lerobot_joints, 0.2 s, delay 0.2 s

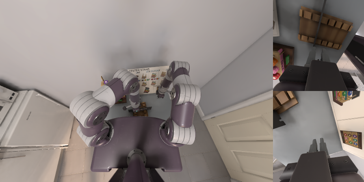R joints 7 53 32 85 1 8 -92, 428 -231 70, 1 0 -100, 100 -10 1, 13. L joints -40 23 62 90 -1 5 -37, 277 11 119, -1 0 -100, -98 -21 1, 22. Torso joints 861. Base. Head 0 60. Camera 13 0 920, 50 0 -87, 0 -100 0
{"right_j1.pos": 6.8, "right_j2.pos": 53.4, "right_j3.pos": 32.1, "right_j4.pos": 85.4, "right_j5.pos": 1.4, "right_j6.pos": 8.4, "right_j7.pos": -92.4, "right_grip.pos": 14, "left_j1.pos": -39.8, "left_j2.pos": 22.5, "left_j3.pos": 62.5, "left_j4.pos": 90.2, "left_j5.pos": -0.6, "left_j6.pos": 5.1, "left_j7.pos": -37.3, "left_grip.pos": 23, "t1.pos": 861.2, "forward.pos": 0.0, "left.pos": 0.0, "turn_left.pos": 0.0, "pan.pos": 0.1, "tilt.pos": 60.0}

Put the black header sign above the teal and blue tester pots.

{"right_j1.pos": 6.8, "right_j2.pos": 52.7, "right_j3.pos": 32.6, "right_j4.pos": 86.4, "right_j5.pos": 1.4, "right_j6.pos": 7.6, "right_j7.pos": -92.4, "right_grip.pos": 14, "left_j1.pos": -40.3, "left_j2.pos": 21.8, "left_j3.pos": 62.9, "left_j4.pos": 90.9, "left_j5.pos": -1.5, "left_j6.pos": 4.5, "left_j7.pos": -35.9, "left_grip.pos": 23, "t1.pos": 861.2, "forward.pos": 28.0, "left.pos": 3.1, "turn_left.pos": -4.5, "pan.pos": 0.0, "tilt.pos": 60.0}
